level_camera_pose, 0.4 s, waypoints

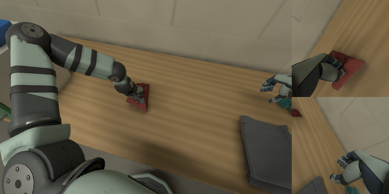R 439 399 294, 0 100 -1, 0 1 100, 36, tips 13 15 104, 18 63 106, 3 63 105, -11 64 102. L -44 589 394, -7 98 -16, -44 -17 -88, 0, tips 14 -39 101, 15 -52 105, 4 -50 105, -11 -46 103. Base. Head 26 54. Camera 652, 0 82 58, 100 0 0
R610600323500600499500501600036t500500500i500500500m500500500r500500500 L489647348493598484456483412000t500500500i500500500m500500500r500500500 B500500500 E500500

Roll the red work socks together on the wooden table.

L490645354489594468468466411000t504474484i501522490m500509495r500501500
